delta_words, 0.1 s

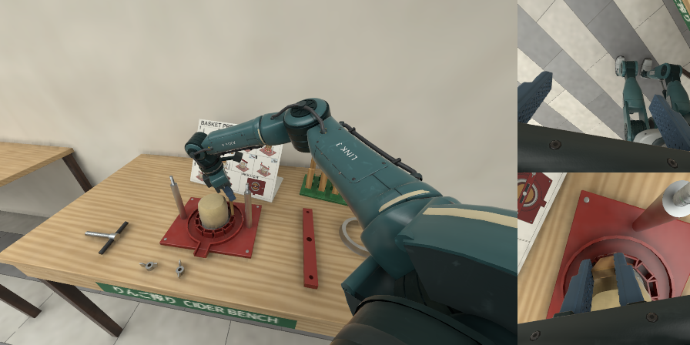R -97 424 494, 32 94 13, 36 0 -93, 24. L -459 160 -3, 1 100 0, 89 -1 45, 110. Base. Head -35 34. Camera 551, 0 56 83, 100 0 0

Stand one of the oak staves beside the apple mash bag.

R left 1 open 13 B500500500
